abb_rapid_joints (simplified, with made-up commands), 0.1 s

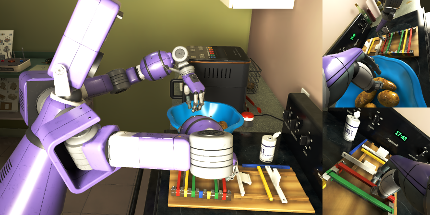R joints 132 56 -120 124 49 -82 114, 498 -248 51, 8 0 -100, 80 -60 6, 5, tips 15 36 124, 24 57 126, 7 56 125, -10 43 57. L joints 107 21 -55 61 96 -90 -48, 590 53 171, 0 0 -100, -4 100 0, 17, tips 15 -31 125, 24 -63 126, 6 -63 126, -10 -40 66. Torso joints 438. Base. Camera -136 -852 693, 49 77 -41, 84 -54 0
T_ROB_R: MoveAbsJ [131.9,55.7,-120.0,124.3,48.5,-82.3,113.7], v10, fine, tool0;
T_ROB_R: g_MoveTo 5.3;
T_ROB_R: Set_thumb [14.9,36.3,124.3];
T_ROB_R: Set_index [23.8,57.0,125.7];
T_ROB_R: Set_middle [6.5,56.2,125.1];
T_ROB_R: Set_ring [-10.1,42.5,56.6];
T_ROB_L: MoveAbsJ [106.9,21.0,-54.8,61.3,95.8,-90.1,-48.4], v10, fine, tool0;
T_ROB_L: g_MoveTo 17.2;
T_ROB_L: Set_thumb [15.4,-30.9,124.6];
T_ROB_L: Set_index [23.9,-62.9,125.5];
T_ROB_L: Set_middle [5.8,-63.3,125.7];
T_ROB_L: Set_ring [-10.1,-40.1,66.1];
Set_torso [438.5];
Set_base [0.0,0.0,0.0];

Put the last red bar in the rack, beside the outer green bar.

T_ROB_R: MoveAbsJ [130.8,56.0,-120.3,124.3,47.2,-81.3,114.0], v50, fine, tool0;
T_ROB_R: g_MoveTo 0.0;
T_ROB_R: Set_thumb [16.9,49.3,120.2];
T_ROB_R: Set_index [22.2,50.1,123.2];
T_ROB_R: Set_middle [6.1,49.9,122.1];
T_ROB_R: Set_ring [-10.1,42.6,56.5];
T_ROB_L: g_MoveTo 17.7;
T_ROB_L: Set_thumb [15.5,-30.6,124.6];
T_ROB_L: Set_index [23.5,-63.3,126.0];
T_ROB_L: Set_middle [5.8,-63.5,125.8];
T_ROB_L: Set_ring [-10.1,-40.0,66.2];
Set_base [0.0,0.1,0.0];
